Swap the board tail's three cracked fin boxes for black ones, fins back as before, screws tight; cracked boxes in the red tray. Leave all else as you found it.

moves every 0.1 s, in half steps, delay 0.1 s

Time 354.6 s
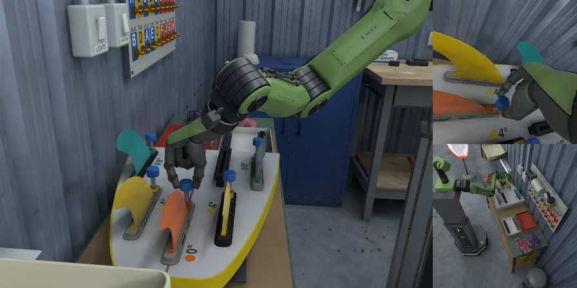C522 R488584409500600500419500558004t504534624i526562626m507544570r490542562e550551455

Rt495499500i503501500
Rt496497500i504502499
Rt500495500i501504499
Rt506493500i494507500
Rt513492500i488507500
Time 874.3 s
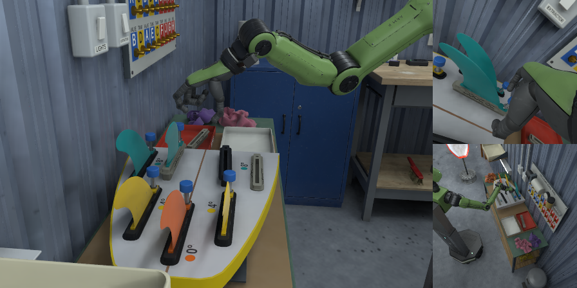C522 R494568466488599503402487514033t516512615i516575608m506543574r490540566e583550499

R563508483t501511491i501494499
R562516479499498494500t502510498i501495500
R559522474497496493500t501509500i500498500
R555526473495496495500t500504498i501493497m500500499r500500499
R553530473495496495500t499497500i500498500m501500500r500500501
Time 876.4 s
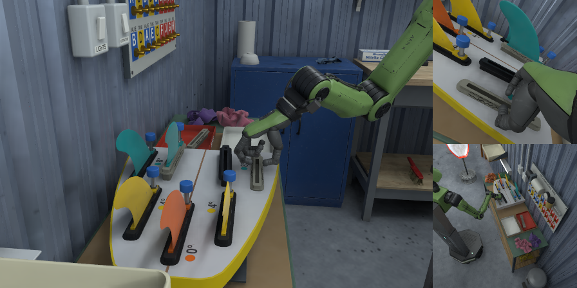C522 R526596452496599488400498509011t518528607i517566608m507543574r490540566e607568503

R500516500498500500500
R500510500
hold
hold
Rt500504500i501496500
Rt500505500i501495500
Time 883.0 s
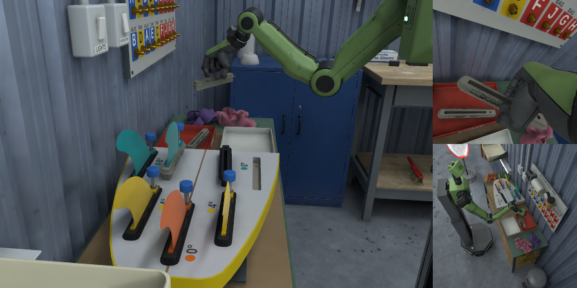C522 R500567557490599491425499566006t517532607i518561608m507545563r490543555e584559533

R464534491497494500500
R446550485497490500500
R435560484498488501500
R434566482500484500500
R437568480503482500500
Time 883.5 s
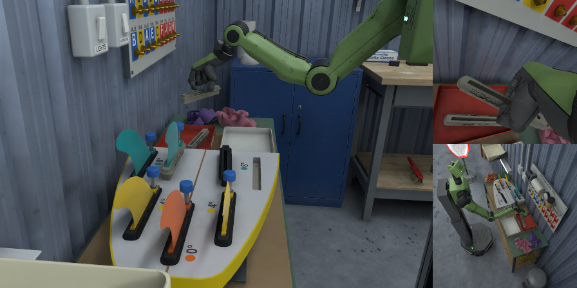C522 R486580553493599488419501558006t517532607i518561608m507545563r490543555e578556529

R446564485507478499500
R460556492512474495500
R476544499516472494500
R487538503518472493500
R495540507518474493500
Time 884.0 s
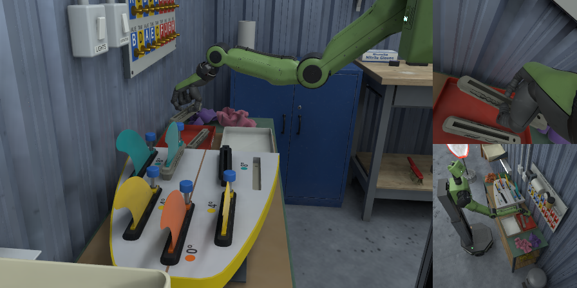C522 R476595552499600499407500538006t517532607i518561608m507545563r490543555e571551526

R495546507516478494500
R497548505509486498500
R498544501
R502542499500500500500
R500536500
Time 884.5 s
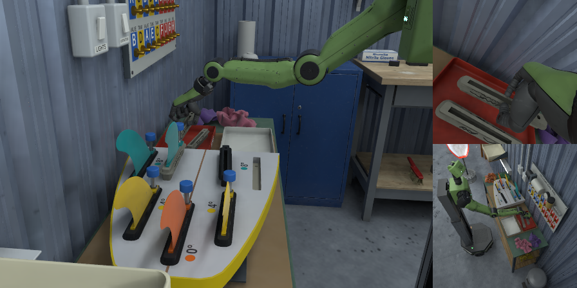C522 R476606553501600506404500527006t517532607i518561608m507545563r490543555e570550526

R501520502
R500506500
hold
R500498500
hold
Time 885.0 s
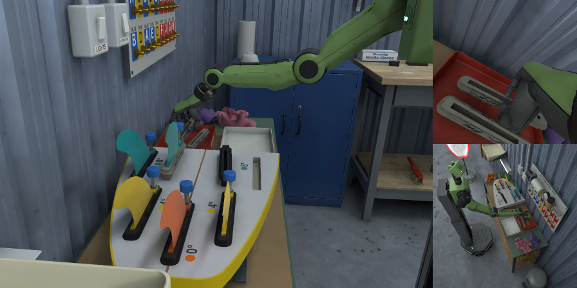C522 R476610553501600506404500527006t517532607i518561608m507545563r490543555e569549526

hold
R500500500
R500504500499500498500
R500506500
R500504500499500498500
R500504500
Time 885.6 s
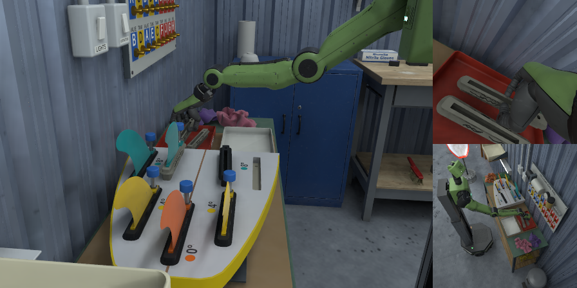C522 R476610553502600505404500528006t517532607i518561608m507545563r490543555e568548526

R499504498500500497500
R502506499499500496500
R500504500
R500504500
R500504500
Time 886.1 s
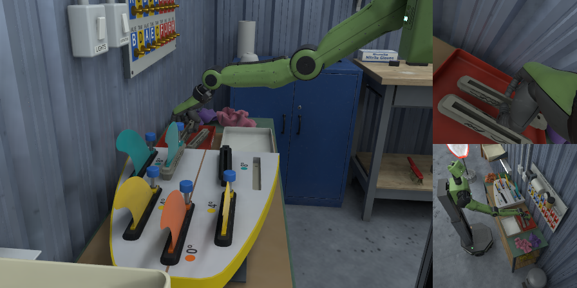C522 R476612553504600505404503527006t517532607i518561608m507545563r490543555e566546527

R500506500499500498500
R500508500
R499508498
R500508500
R500506500
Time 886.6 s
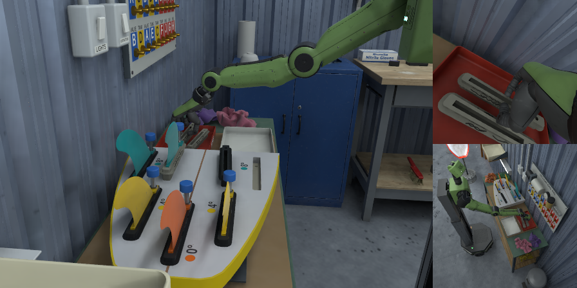C522 R476614553505600504404504528006t517532607i518561608m507545563r490543555e565544527

R501506502
R500506500
R500506500
R500506500
R501506502
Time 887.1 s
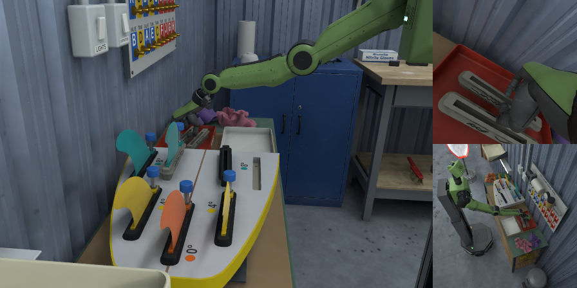C522 R476615553505600504404504528006t517532607i518561608m507545563r490543555e564543527

R500506500
R501506502
R500500500
hold
hold
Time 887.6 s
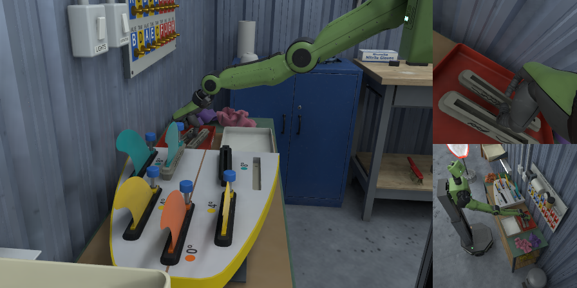C522 R476616553505600504404504527006t517532607i518561608m507545563r490543555e563542527

hold
hold
hold
R501500502t500506498i501493497
Rt500501499i500498499
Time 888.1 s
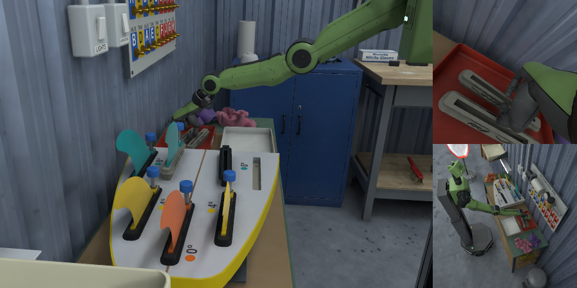C522 R476616553505600504404504527006t517532607i518561608m507545563r490543555e564542527

Rt500499500i500501500
Rt500497500i500503500
Rt500496501i500504500
Rt500497500
Rt500498500
